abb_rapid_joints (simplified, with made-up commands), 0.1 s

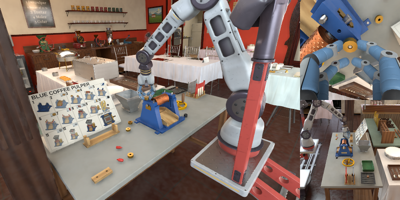R joints -10 20 114 -18 38 -26, 821 42 180, 20 -16 -97, 65 76 0, 21, tips 19 -18 147, 18 19 147, -18 10 144, -18 -9 144. Torso joints 369. Base. Camera 107 699 550, 67 -64 -38, -70 -71 -3
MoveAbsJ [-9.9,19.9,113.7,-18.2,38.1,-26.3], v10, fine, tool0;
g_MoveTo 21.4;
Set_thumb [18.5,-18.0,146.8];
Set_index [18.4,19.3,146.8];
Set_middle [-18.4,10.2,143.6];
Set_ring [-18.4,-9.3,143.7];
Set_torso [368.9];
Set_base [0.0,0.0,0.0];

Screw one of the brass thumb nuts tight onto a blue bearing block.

MoveAbsJ [-11.3,22.5,109.6,-20.5,47.5,4.9], v200, fine, tool0;
g_MoveTo 6.6;
Set_thumb [18.5,-14.0,145.8];
Set_index [18.4,12.4,144.8];
Set_middle [-18.4,14.8,144.8];
Set_ring [-18.4,-12.9,144.9];
Set_base [0.0,0.1,0.0];
